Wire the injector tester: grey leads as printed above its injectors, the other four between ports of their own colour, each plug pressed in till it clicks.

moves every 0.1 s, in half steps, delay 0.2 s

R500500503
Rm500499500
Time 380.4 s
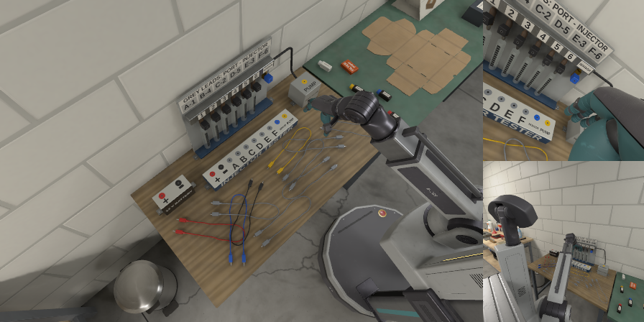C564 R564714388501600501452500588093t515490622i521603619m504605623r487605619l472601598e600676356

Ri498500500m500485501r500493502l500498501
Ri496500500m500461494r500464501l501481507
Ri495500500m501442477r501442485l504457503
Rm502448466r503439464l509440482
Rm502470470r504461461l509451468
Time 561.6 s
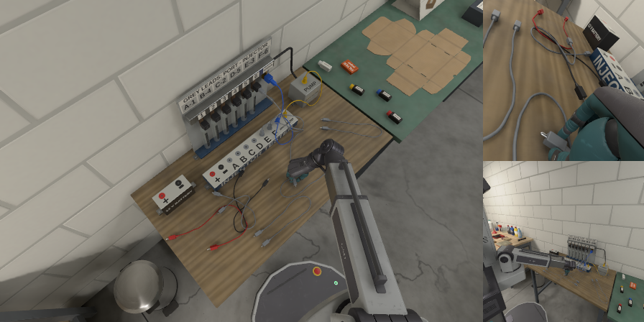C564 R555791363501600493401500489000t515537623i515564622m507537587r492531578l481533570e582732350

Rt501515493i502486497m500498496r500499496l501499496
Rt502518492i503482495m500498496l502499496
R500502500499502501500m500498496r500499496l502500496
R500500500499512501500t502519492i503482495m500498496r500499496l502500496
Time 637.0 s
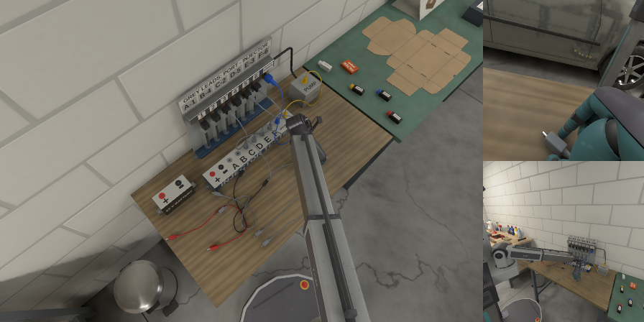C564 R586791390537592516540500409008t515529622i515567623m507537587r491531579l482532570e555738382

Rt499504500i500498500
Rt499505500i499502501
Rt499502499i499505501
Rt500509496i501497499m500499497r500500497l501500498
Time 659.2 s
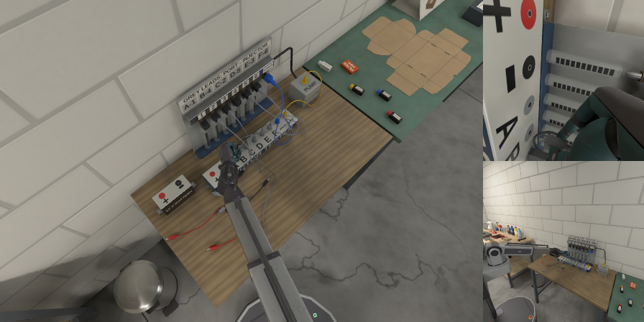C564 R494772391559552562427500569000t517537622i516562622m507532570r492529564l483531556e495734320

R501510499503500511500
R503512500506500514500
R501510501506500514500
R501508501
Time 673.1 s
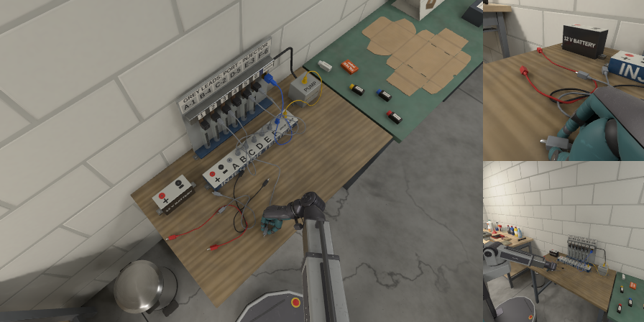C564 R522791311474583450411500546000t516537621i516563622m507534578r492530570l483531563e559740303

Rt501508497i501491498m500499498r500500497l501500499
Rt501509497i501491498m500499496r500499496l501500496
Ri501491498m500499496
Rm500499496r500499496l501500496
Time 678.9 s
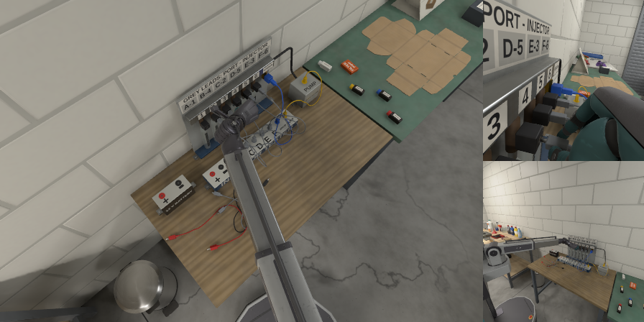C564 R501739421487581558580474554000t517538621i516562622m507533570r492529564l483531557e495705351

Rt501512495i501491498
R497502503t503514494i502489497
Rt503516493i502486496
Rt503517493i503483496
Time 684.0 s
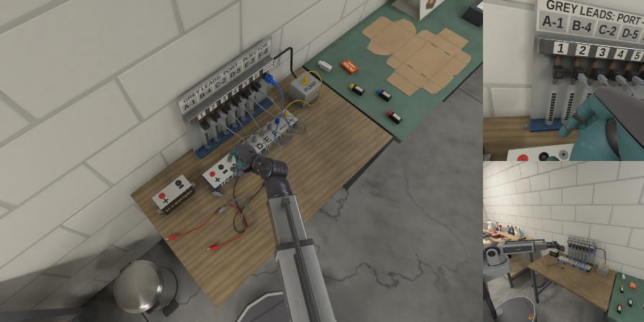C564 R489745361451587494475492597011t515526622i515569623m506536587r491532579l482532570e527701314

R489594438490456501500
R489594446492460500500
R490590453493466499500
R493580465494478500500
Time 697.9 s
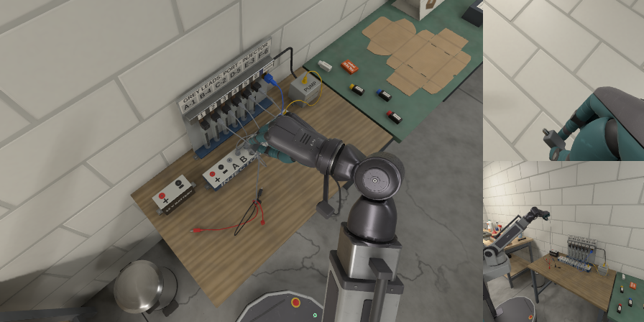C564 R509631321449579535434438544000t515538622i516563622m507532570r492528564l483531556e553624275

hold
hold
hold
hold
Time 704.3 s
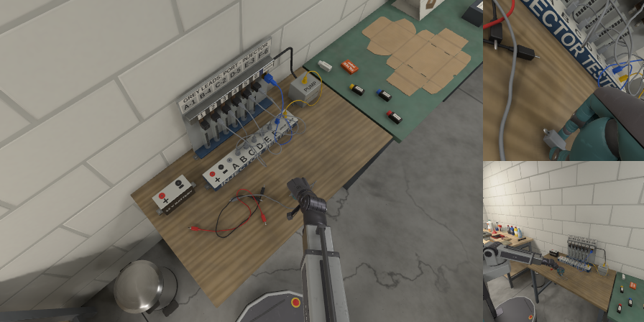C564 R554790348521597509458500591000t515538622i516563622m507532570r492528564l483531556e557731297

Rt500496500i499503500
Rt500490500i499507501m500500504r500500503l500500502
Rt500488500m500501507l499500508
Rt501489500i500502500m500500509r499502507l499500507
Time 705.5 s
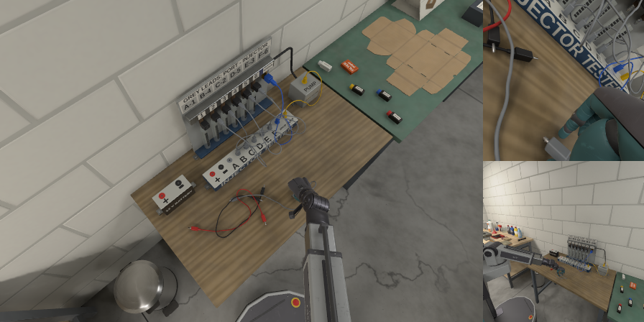C564 R554791348514599506458500591013t515523622i515567623m506536585r492530576l482532569e560731299

R507500507482500544500
R508500506482502544500
R507502504480502542500
R504504504482500541500
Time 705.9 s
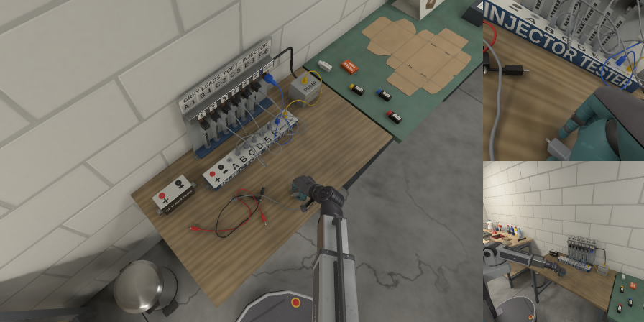C564 R554791349485599494459499591010t515527622i515567623m506536587r491531578l481532570e572732305

R504504504483500537500
R504504504487500530500
R503504503489502523500
R501502501493502513500
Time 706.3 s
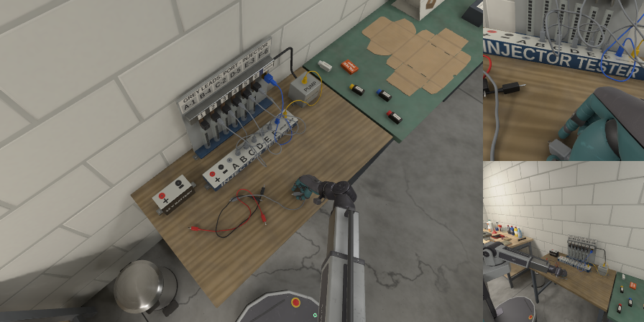C564 R555791349457588481460500592009t515528622i515567623m506536587r491531578l481532570e584738312

R501502501499500504500
hold
hold
hold
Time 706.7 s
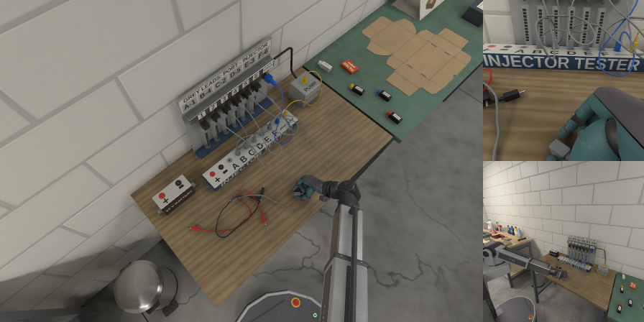C564 R555791349447582478461500592009t515528622i515567623m506536587r491531578l481532570e588742314

hold
R497500500t499501501
hold
hold
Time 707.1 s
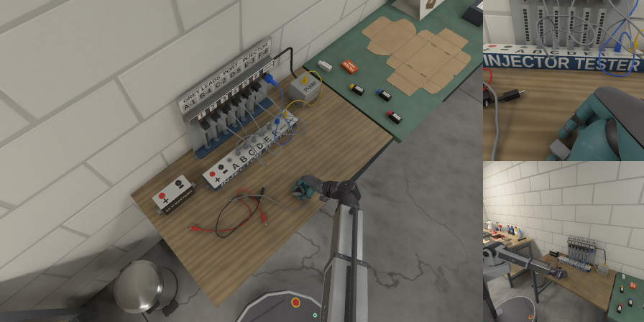C564 R555791349447582478461500592009t516528622i515567623m506536587r491531578l481532570e588742314

hold
Rt499500500
hold
R500500500500506497500t499499499
R503498497500514494500
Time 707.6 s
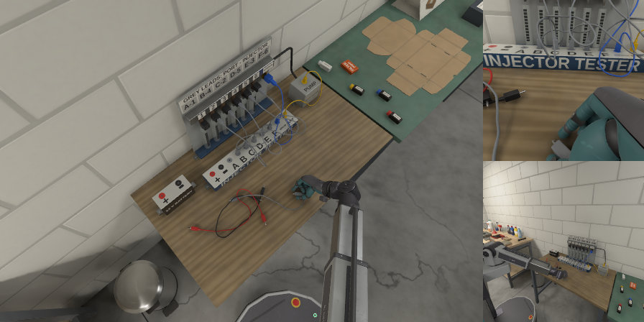C564 R555791349447582478461500592008t515529623i515567623m506536587r491531578l481532570e588741314

R504496496500522492500
R506494494501528490500t500499500
R504494493501530487500
R503494494501530487500
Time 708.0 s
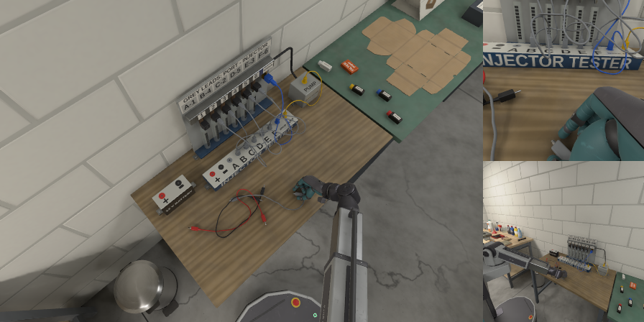C564 R556790348448584482469501595009t514528622i515567623m506536587r491531578l481532570e586740310

R501496496501532487500
R501498496501532487500
R501500496501530487500
R501500499500528489500
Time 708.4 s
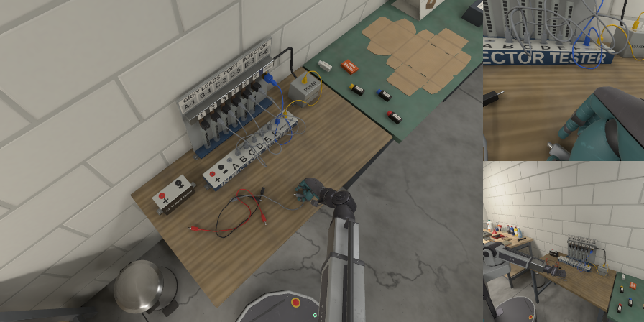C564 R557789348453588494491502600009t514527622i515567623m506536587r491531578l481532570e579736301

R501500499500526489500
R500502497500522492500
R499504499500514494500
R500508500500506497500
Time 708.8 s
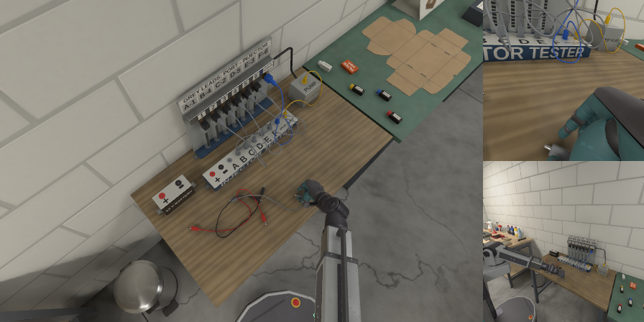C564 R558789347461592504512501599009t514527622i515567623m506536587r491531578l481532570e572734295

R501508501500504497500
hold
hold
hold
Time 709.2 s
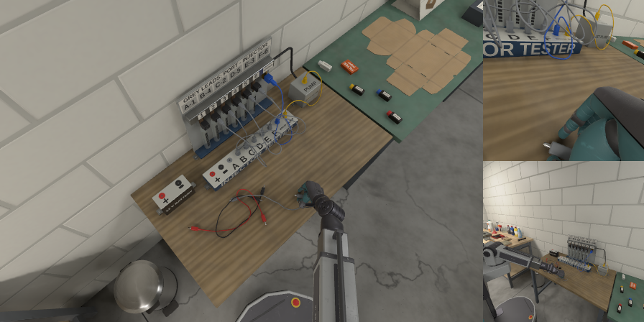C564 R558790347464593507520500598010t514527622i515567623m506536587r491531578l481532570e569734293

R501498496501498507500
R506496492503496514500
R507498493504496516500
R504500496503498514500
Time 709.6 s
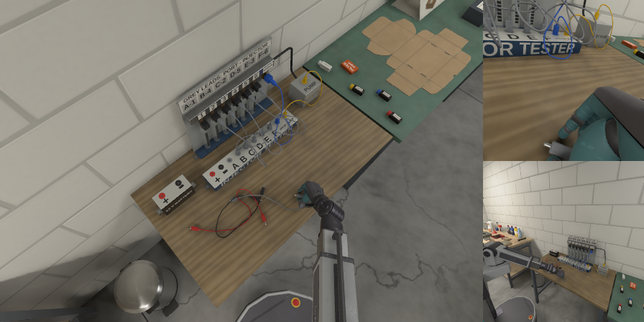C564 R558790346463592507520500598010t514527622i515567623m506536587r491531578l481532570e570734293

R503504497501500510500
hold
R500504500
hold
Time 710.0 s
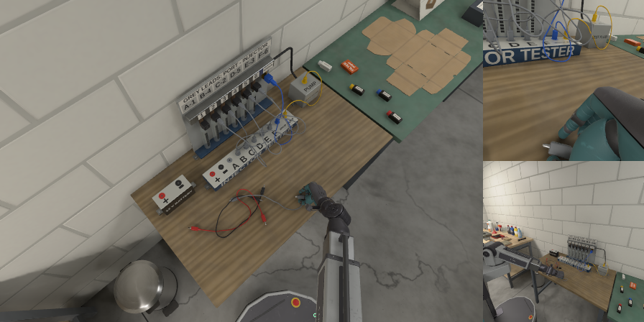C564 R559790345453588509518500598010t514527622i515567623m506536587r491531578l481532570e575736291

hold
hold
hold
R500500503500498503500
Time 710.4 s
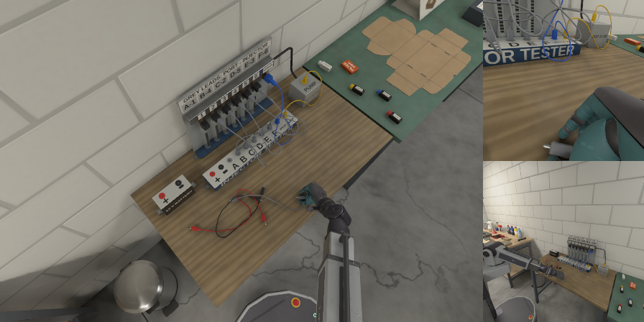C564 R559791345453588509518500598010t514527622i515567623m506536587r491531578l481532570e575737291

R504498499500490506500
R510494496500482508500
R513494496501480510500
R508498497501482510500
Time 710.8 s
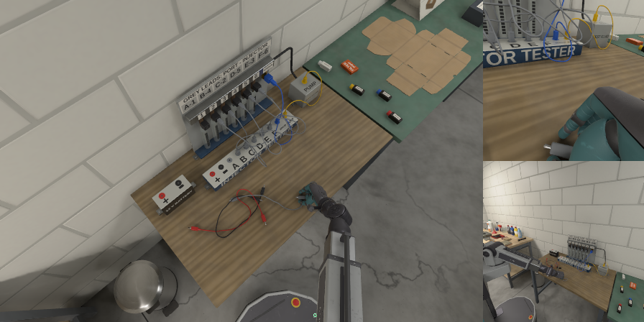C564 R560790345451587507515500599010t514527622i515567623m506536587r491531578l481532570e577737292

R504504499501488507500
R503508500
R503506500499498501500
R500502500499498501500
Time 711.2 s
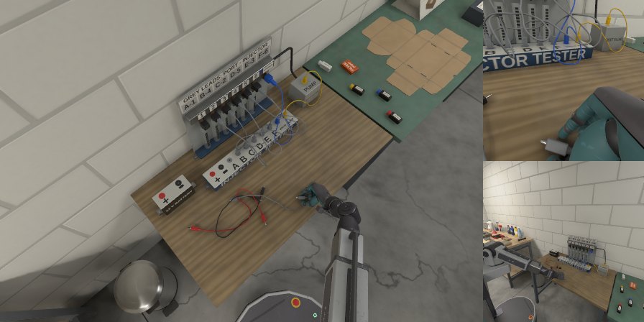C564 R561790343445584502503500600010t514527622i515567623m506536587r491531578l481532570e583739294

hold
hold
Rt500501500i500497500
Rt500505500i501494499
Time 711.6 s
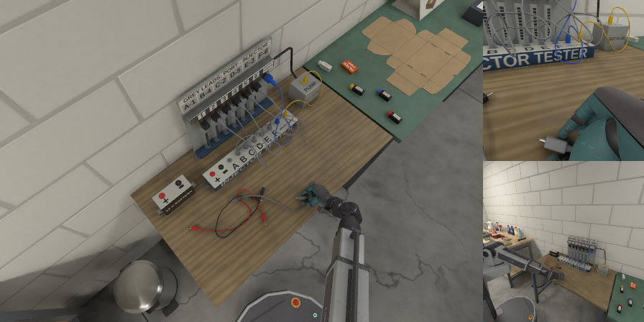C564 R562790343444583501502500600009t515527622i515567623m506536587r491531578l481532570e585739294

hold
Rt500504500
Rt500504500i500501500
Rt501506498i500499500m500499499r500500498l501500500
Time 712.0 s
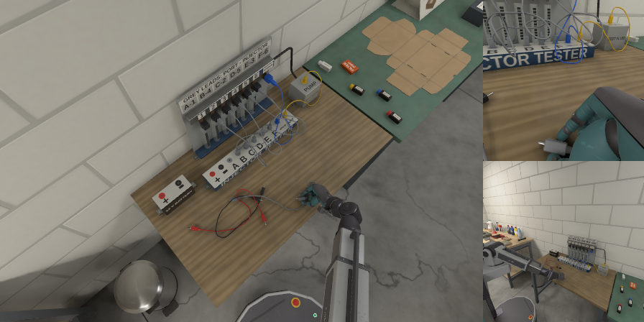C564 R562790343444583501502500600004t515531622i516563622m506536587r491531578l481532570e585739294

Rt501510496i501494499m500498496r501499496l502499496
Rt501507497i501495499
Ri501493498m501498496r500499496l502499496
Rt500505499i501492498m501498496r500499496l502499496
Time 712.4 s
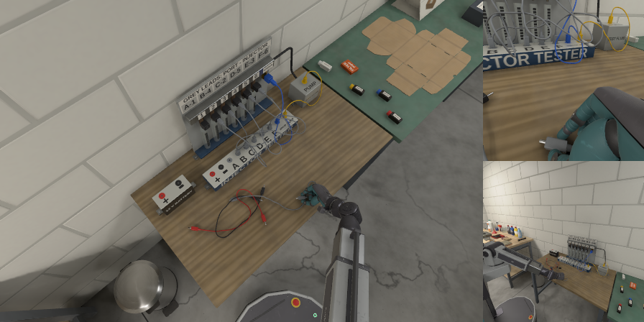C564 R562790343444583501502500600000t516534621i516563622m506536587r491531578l482532570e585739294

Rm500498496r500499496l501499496
Rt500506498m500499496r500499496l501499496
Rt500507498m500499496r500499496l501499496
Rt500508497m500499496r500499496l501500497
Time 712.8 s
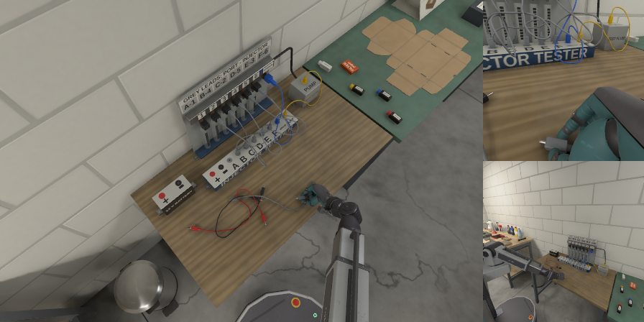C564 R562790343444583501502500600000t516535621i516562622m507533581r492530573l484531563e584739294

Rm500499496r500499496
R499502501t500507498m500499496r500499496l500501499
R499504501t500506498m500499496r500500496l500501499
R499506501
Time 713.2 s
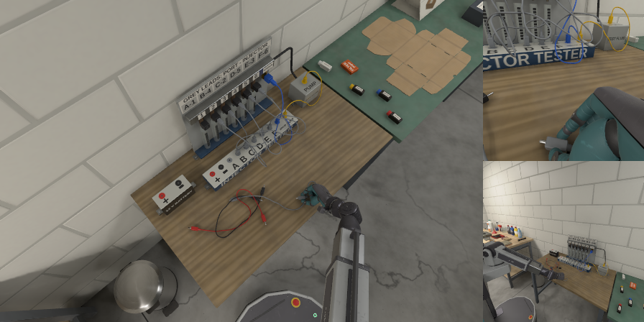C564 R562790343444583501502500600000t516536621i516562622m507532576r492529569l484530559e585739294

Rm500500497r500500497l500500499
R499504501
Rm500501498r500500497
hold
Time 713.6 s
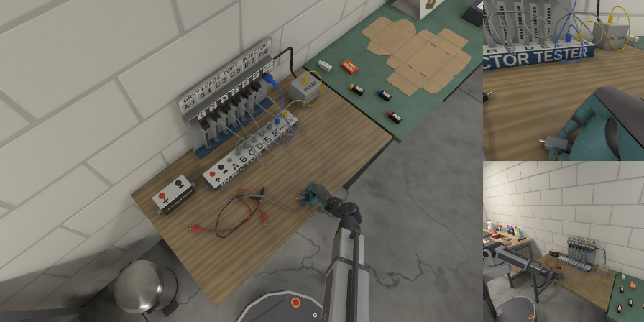C564 R562791343444583501502500600000t516536621i516562622m507531572r492528566l483531557e585740294

Rt500507498i501490498
Rt501509497i502488497
Rt500511496i502485496
R499498501t501513495i503483495
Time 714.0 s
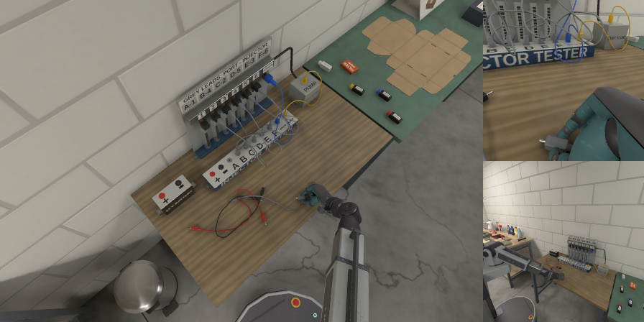C564 R562791343444583501502500600000t516537620i516562622m507532570r492528565l483531557e585740294

R499492501
R499482501t501516494i503481494
R497470500
R492452500504498499500t501517494
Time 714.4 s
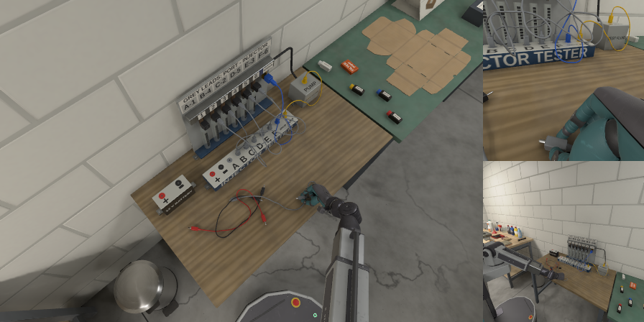C564 R562791343444583501502500600000t516537621i516561622m507532570r492528564l483531556e584740294

R483436500508498497500
R475418500510496496500
R469404500511494497500
R463392500510492499500t502517493i504480493
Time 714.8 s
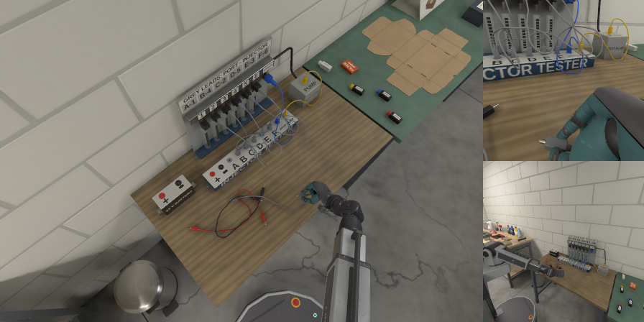C564 R560781343445584503501497600000t515537621i516561622m507532570r492528564l483531556e583732293

R460384500508490500500
R458380500507486501500
R458382500506484503500
R456382501506482503500
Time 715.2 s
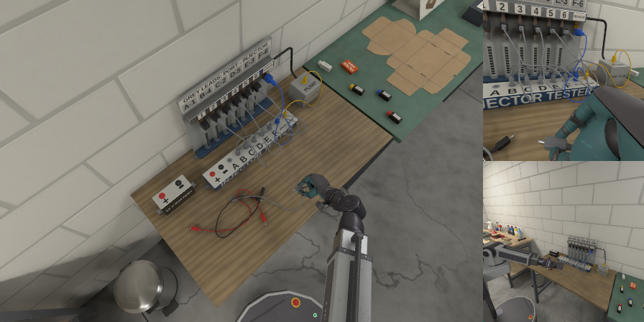C564 R553759343447585506495490599000t515537621i519561622m507532570r492528564l483531556e577714290

R455382500504482501500
R453382499503484500500
R452382497504486499500t504518493
R449382494506488500500
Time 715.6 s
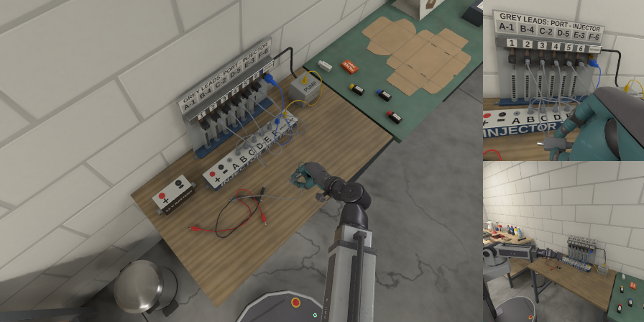C564 R545734343446584503484487598000t515537621i520560622m507532570r492528564l483531556e573695291

R445384490506488500500
R441390486504488499500
R435392483504490499500t504518492i499480493
R429396480506490500500
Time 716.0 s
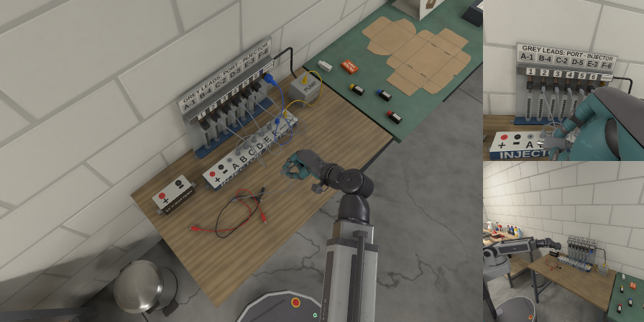C564 R536712341448585501476484596000t515537621i520560622m507532570r492528564l483531556e566675291

R424402475506490500500
R418408469504488499500
R414416462501488499500
R408428456499486499500
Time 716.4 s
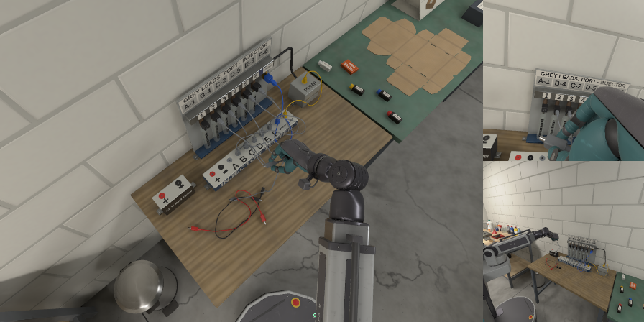C564 R520687336450586501468481593000t518537621i516561622m507532570r492528564l483531556e555658288

R404440452497486500500
R398454446494484500500
R395470441490482499500
R395488438487482499500
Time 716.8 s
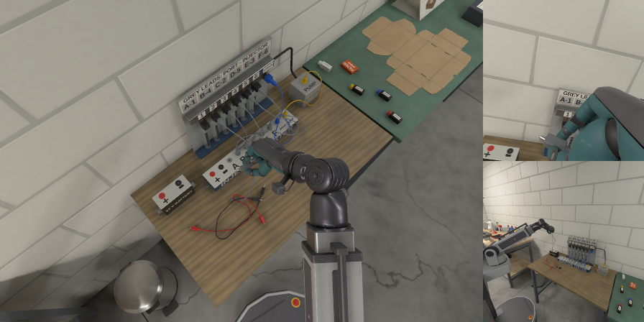C564 R501671327451587496459481589000t518537621i516561622m507532570r492528564l483531556e541645283

R397504436484484499500
R398520435483484497500t500517493i503480494
R400532434483484497500
R401544435482484496500
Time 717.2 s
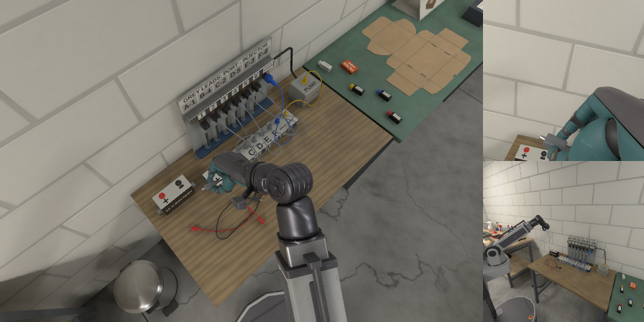C564 R479668313454587484449489585000t518537621i516561622m507532570r492528564l483531556e525640278

R405552436482486493500
R410558441479486490500t500519492i503482494
R411564442479488490500
R412570443482488490500
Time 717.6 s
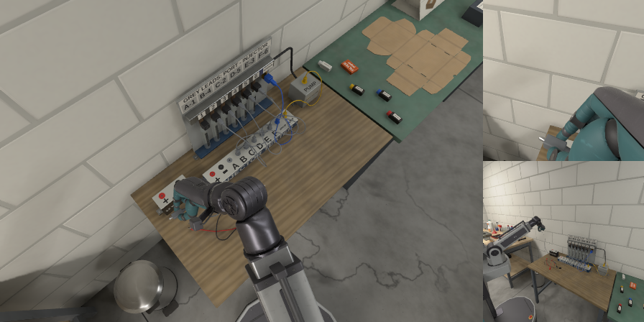C564 R459676298461586468440502580000t518536622i516559622m507532570r492528564l483531556e508645273

R417572442484490490500
R415570441486490492500
R410562438492490494500
R408548434497490500500
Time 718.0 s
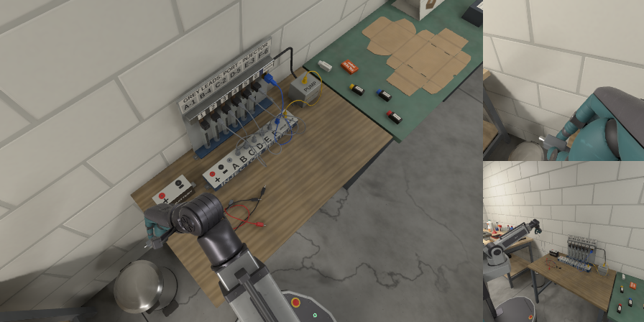C564 R443688286469584455434515574000t518536622i516559622m507532570r492528564l483531556e491653270

R408534431501492507500
R421520438508498517500
R436508448514502525500
R452500460514502525500t499519492
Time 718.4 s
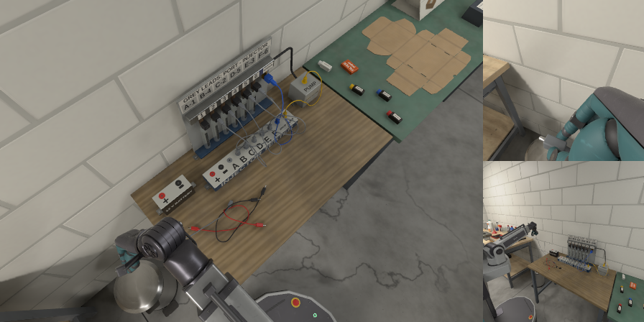C564 R422700269475583450429519568000t518536622i516559622m507532570r492528564l483531556e475661261

R463498472511502520500
R479498487
R493500499501500504500
R500500503
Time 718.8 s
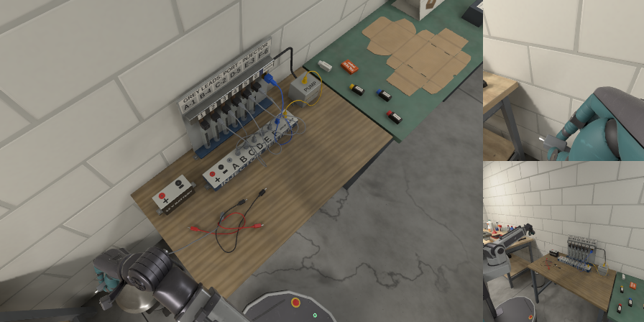C564 R411701260463582457428504569000t517536622i516559622m507532570r492528564l483531556e471666250

hold
hold
hold
R503498506
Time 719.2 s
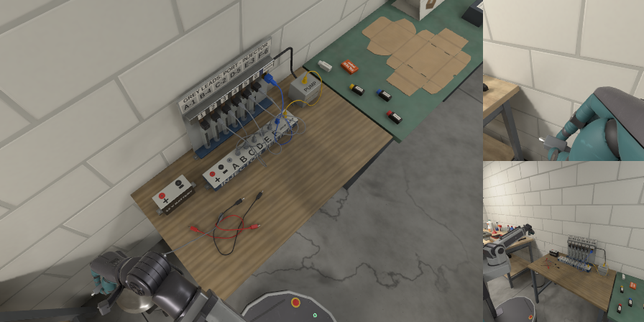C564 R409700259461582459428500569000t516536622i516559622m507532570r492528564l483531556e471667249

R504498507
hold
hold
hold
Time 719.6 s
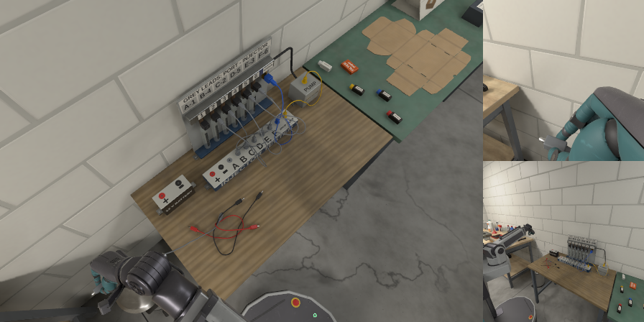C564 R409700259461582459428500569000t516536622i516559622m507532570r492528564l483531556e471666249

B496499500
B483498500
B468496500
B459494500
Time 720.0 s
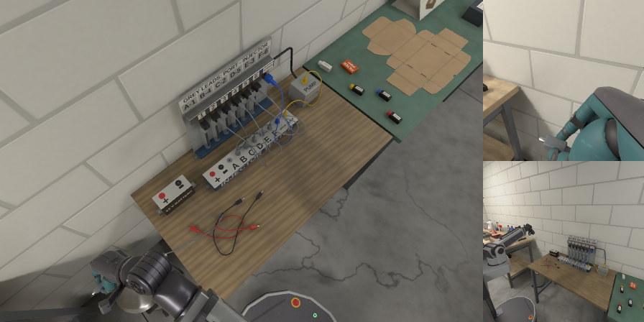C564 R409701259461582458428500569000t516536622i516559622m507532570r492528564l483531556e472666249

B461494500
B472496500
hold
hold
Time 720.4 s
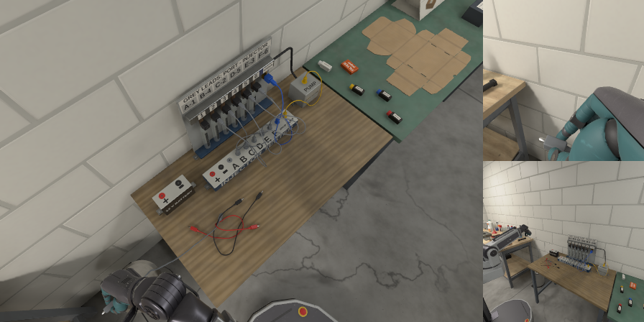C564 R418700248461582459428500569000t516536622i516559622m507532570r492528564l483531556e481666237

hold
hold
Rt499520491
hold
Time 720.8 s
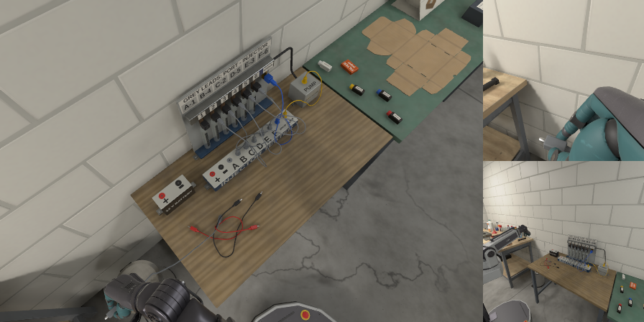C564 R420701246461582458428500569000t516536622i516559622m507532570r492528564l483531556e482667235

hold
hold
Rt503520491
R504500504499500499500
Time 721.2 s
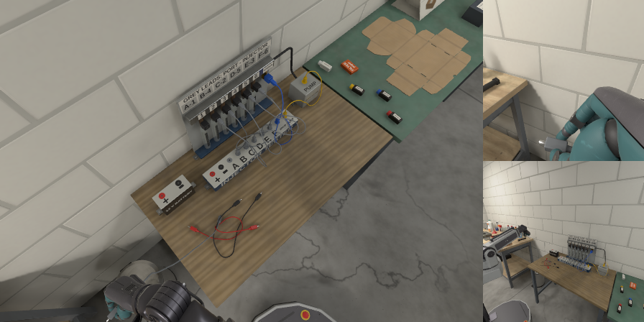C564 R420700245461582459428500569000t514536622i516559622m507532570r492528564l483531556e482666235

R511508508493498490500
R521520518487496479500
R538538530482500473500
R554554537479510470500
